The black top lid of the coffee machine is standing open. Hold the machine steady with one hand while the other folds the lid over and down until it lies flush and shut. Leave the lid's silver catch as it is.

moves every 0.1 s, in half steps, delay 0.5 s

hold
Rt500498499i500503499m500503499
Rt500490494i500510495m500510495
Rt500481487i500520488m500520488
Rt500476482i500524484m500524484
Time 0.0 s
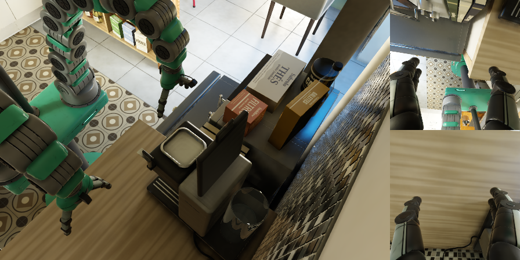C558 R439691308500600500550500586126t500425646i512574647m488574647e385614340 L493691401500600500450500414126t500575645i512426647m488426647e438614431

Rt500481485i500520486m500520486
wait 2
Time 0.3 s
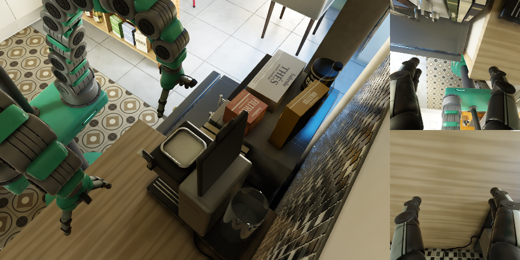C558 R439691308500600500550500586126t500424645i512575646m488575646e385614340 L493691401500600500450500414126t500575645i512426647m488426647e438614431

hold
R501500503i500501499m500501499 L500498500t500499500i500501500m500501500
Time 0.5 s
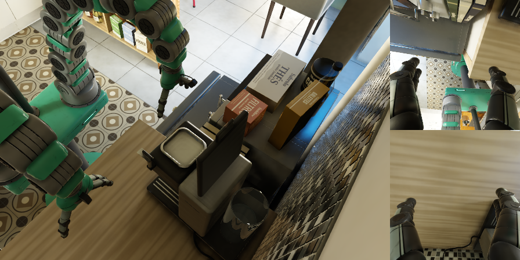C558 R439691308500600500550500586126t500413638i512586640m488586640e385614340 L493691401500600500450500414126t500575645i512426647m488426647e438614431

R508494512495502496500 L502482494493504497500t500494500i500506500m500506500
R516488521491502490500 L506464489485510494500t500488500i500512500m500512500
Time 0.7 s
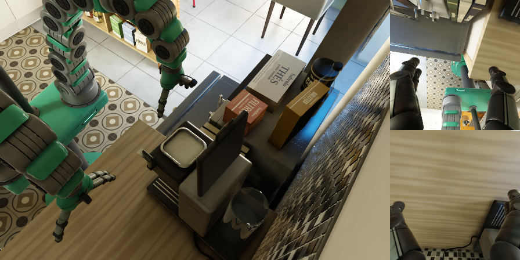C558 R439691308500600500550500586126t500400628i512599631m488599631e385614340 L493691401500600500450500414126t500575645i512426647m488426647e438614431

R524482533489502485500 L510448485475514493500t500488500i500512500m500512500
R530480539487504482500 L512438479471518491500t500490500i500511500m500511500
R532480544486504482500 L513434477470518489500t500493500i500511500m500511500
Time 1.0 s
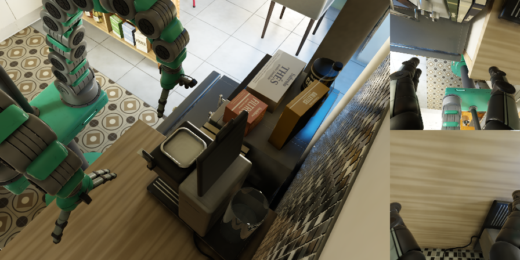C558 R439691308500600500550500586126t500398626i512602629m488602629e385614340 L493691401500600500449500414126t500575645i512426647m488426647e438614431

R533480542484504481500 L514434475469518486500t500495500i500511500m500511500
R533476542484504479500 L515434471470518484500t500495500i500509500m500509500
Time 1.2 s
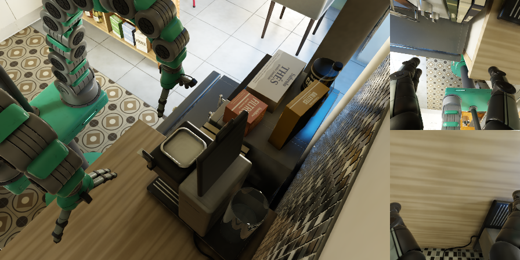C558 R440690309501600499551501586126t500398626i512602629m488602629e385614342 L493689400501600498449499414126t500573646i512428647m488428647e438614432

R535476543484504479500 L517434472470518484500t500494500i500504500m500504500
R533480542486504480500 L518436470470516484500t500493500i500503500m500503500
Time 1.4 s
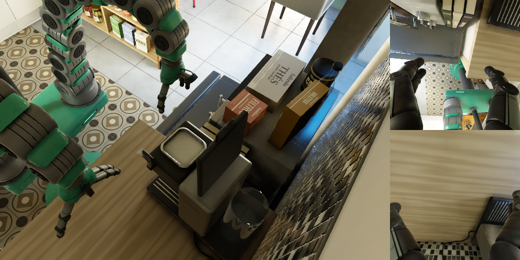C558 R442688312506600495552501586126t500398626i512601629m488601629e383613346 L494684398503599490444493417111t500565646i512437647m488437647e437612436

R534480541486504480500 L518438470470516482500t500500501i500503500m500503500
R534476541484504479500 L518440468469516480500t500491501i500512500m500512500
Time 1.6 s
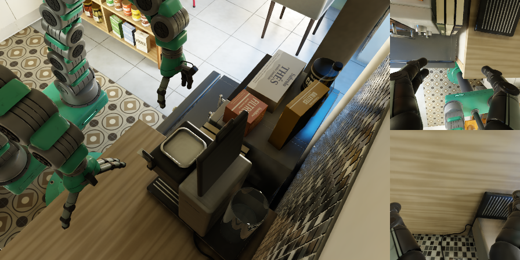C558 R446687317512599489553503585126t500398626i512601629m488601629e382612353 L496677396506598479438487422100t500560646i512443647m488443647e437610441

R536474541484504479500 L519442467469516480500t500499499i500501500m500501500
R536478541486504480500 L520442465471514480500t500494499i500503500m500503500
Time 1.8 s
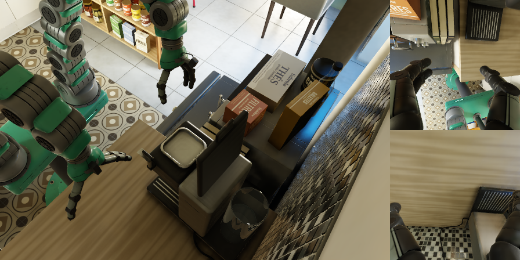C558 R450684321519597483555504584126t500398626i512601629m488601629e380611360 L497670392509594468433482428091t500557646i512449647m488449647e436609446

R539480538487504478500 L523442462470514478500t500501499i500495500m500495500
R537480538486504480500 L521444461470514478500
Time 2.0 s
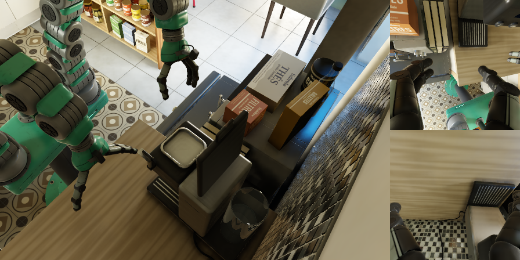C558 R453682325525594478556504582126t500398626i512601629m488601629e378611367 L499662389512590458427479435086t500553646i512450647m488450647e437608450

R537478538484504479500 L522446459471512476500
R537478538487502478500 L524446458471510476500
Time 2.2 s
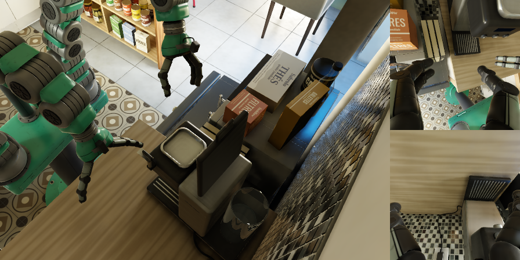C558 R457679329532591472558505581126t500398626i512601629m488601629e377611373 L501656386515584448422478441081t500552647i512454647m488454647e437608453

R540478536487502478500 L525448456471510476500
R540476535487502478500 L526452454471510474500
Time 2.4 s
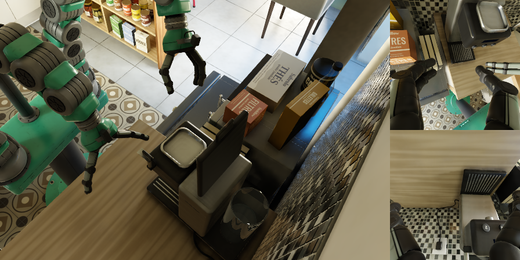C558 R461677333537587467560505580126t500398626i512601629m488601629e376612380 L504650382518577439418477448076t500549646i512456647m488456647e438609456

R539478532485504477500 L528454453471508474500
R541476533485502477500 L529454451471508474500
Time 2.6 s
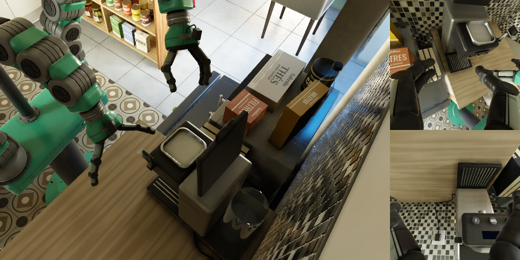C558 R466674338544581461562504579126t500398626i512601629m488601629e376615390 L507642376520567428412480456079t500549646i512453647m488453647e440611458

R542478531486502480500 L529460451471506474500
R534480524489502483500 L524468458477504476500
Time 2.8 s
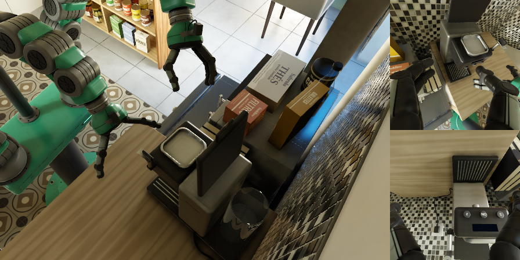C558 R469672341548576457563504578126t500398626i512601629m488601629e376616392 L509638373522560423410482460080t500549646i512453647m488453647e441612459

R526486516492500486500 L518478470481502482500
R514494509497500492500 L508488484
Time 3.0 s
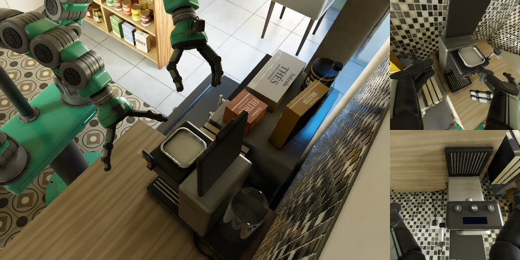C558 R474670345553571453564503577126t500398626i512601629m488601629e377619398 L512632368523550417407486466080t500549646i512453647m488453647e444614459

hold
L501498498
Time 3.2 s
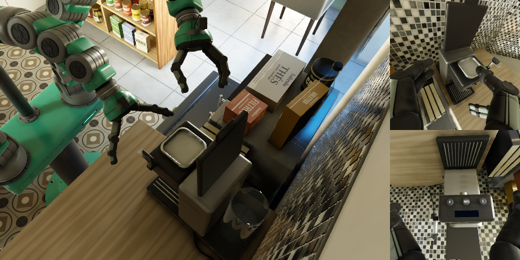C558 R478667348558563449565502576126t500398626i512601629m488601629e378622404 L515627363525539411405492470080t500549646i512452647m488452647e447616458

hold
L500500500
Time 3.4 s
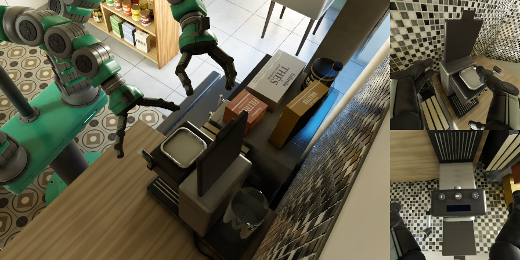C558 R482665351561558446566501575126t500398626i512601629m488601629e379625407 L518623358526530408404497472080t500549646i512452647m488452647e449619457

hold
R511506487t500506505i500493504m500493504 L504496489494502498500
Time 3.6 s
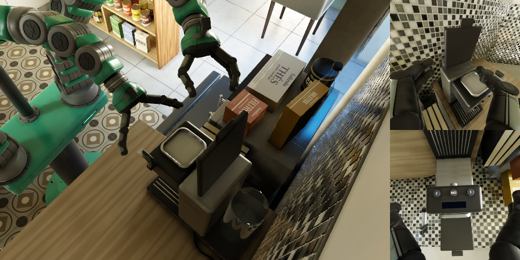C558 R484664352563555445566500575126t500398626i512601629m488601629e380627409 L519622356526525407404500473080t500549646i512452647m488452647e450620457

R530514466t500511510i500487508m500487508 L513490466489508496500
R541520454t500512510i500487508m500487508 L524484447484514496500
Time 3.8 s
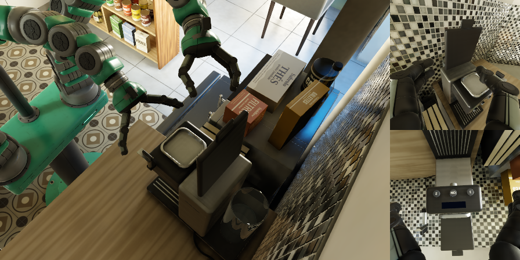C558 R484664352563555445566500575126t500398626i512601629m488601629e380627409 L519622356526525407404500473080t500549646i512452647m488452647e450620457

R539518459t500513509i500488508m500488508 L532482437480516497500
R533516470t500514509i500488508m500488508 L532484437480516497500
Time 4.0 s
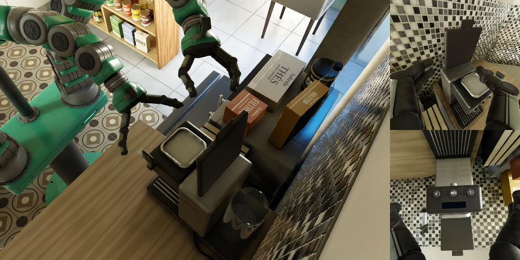C558 R484664352563555445566500575126t500398626i512601629m488601629e380627409 L519622356526525407404500473080t500549646i512452647m488452647e450620457

R522508483t500513509i500488508m500488508 L528488442482512495500
R509502493t500510507i500489507m500498502 L523490451484508496500
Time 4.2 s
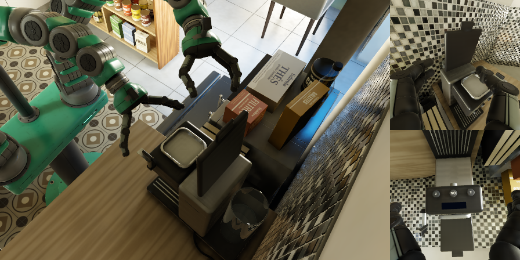C558 R487665349563555445566500575126t500402630i512596633m488596633e383627407 L520621353524521405403500475080t500549646i512452647m488452647e453622455

R504500495t500500499i500500499m500495502 L520492452485508499500e535548430
R506500496t500504501i500498500m500492503 L515494448487508499500e537542435
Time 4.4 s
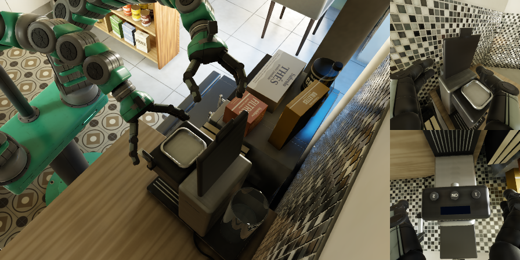C558 R490667345563555445566500575126t500408635i512590637m488590637e385627405 L522619348520516403402500480080t500549646i512452647m488452647e456624451

Rt500509503i500494501m500488505 L508494445492508499500e537536441
Ri500493503 L489496449494506498500e515516461
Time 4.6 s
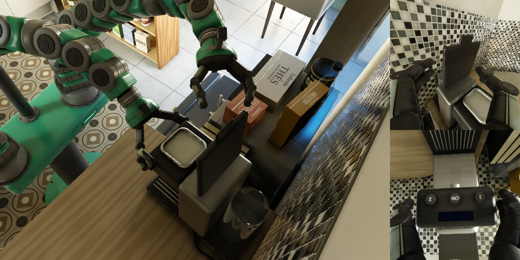C558 R493668342563555445566500575126t500415640i512583641m488586639e389628402 L525617342515510402401500485080t500549646i512452647m488452647e462630442

Rt500509504 L478502462
Rm500490505 L465500478497502501500
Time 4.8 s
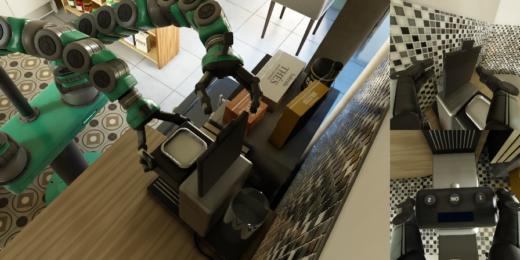C558 R493668342563555445566500575126t500415640i512583642m488587639e389628401 L527616337512505401401500488080t500549646i512452647m488452647e465636433

R501500498 L464500493
L465500508505500504500
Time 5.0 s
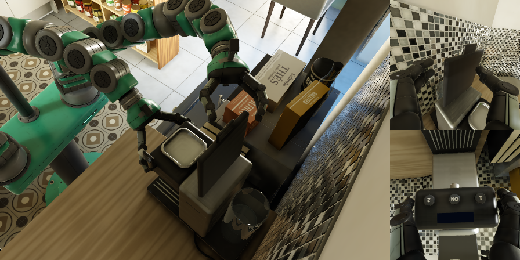C558 R494668342563555445566500575126t500415639i512583641m488586639e390628401 L528615332509502400400500491080t500549646i512452647m488452647e469640426

R501500498500502500500 L457492524508500507500
L449496532513500511500
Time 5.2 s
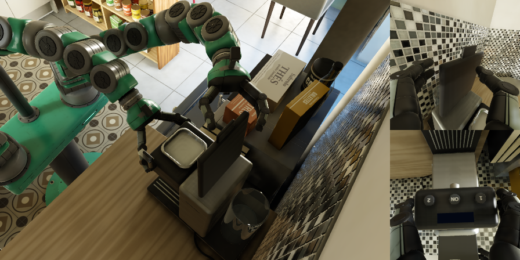C558 R494668342563554445566500576126t500417640i512582641m488585639e390628401 L527615327507500400400500493080t500549646i512452647m488452647e472643421

L442496540518500515500m500505500
L439504543520498520500
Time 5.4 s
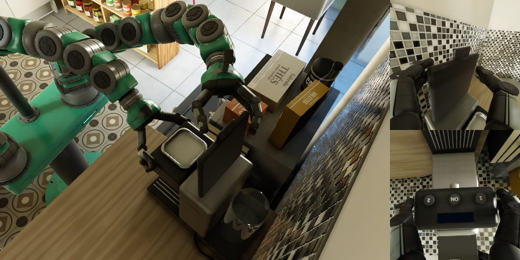C558 R494668342563555445565500576126t500416639i512582642m488585639e390628401 L524615325506500400400500494080t500549646i512452647m488452647e469640422

L439514543522498521500m500506501
L442528540524498522500m500505501
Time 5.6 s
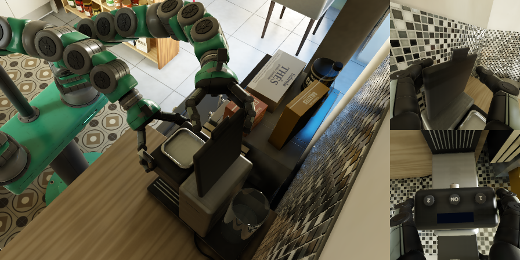C558 R494668342563555445565500576126t500416640i512582642m488585639e390628401 L520615326506501400400498493082t500549646i512452647m488449646e466637426

L451540535525496524500
L458550527525494524500m500503500
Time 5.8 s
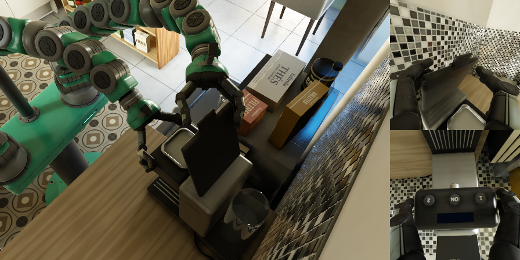C558 R494668342563555445565500576126t500417640i512582641m488585639e390628401 L514614330507506400400494493082t500549646i512452647m488448646e462631433

L464552521525494524500
L474560512524494522500
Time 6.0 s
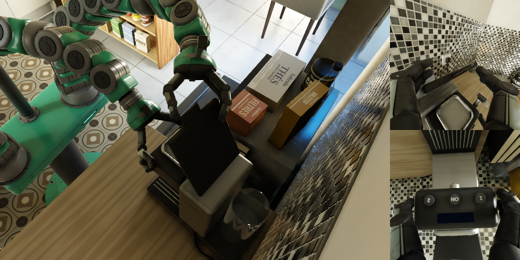C558 R494668342563555445565500576126t500417640i512582641m488585639e390628401 L506616336507515401401485491081t500549646i512452647m488451646e454623443

L483556506523494519500
Ri500495502m500489505 L489550502518496515500m500500499
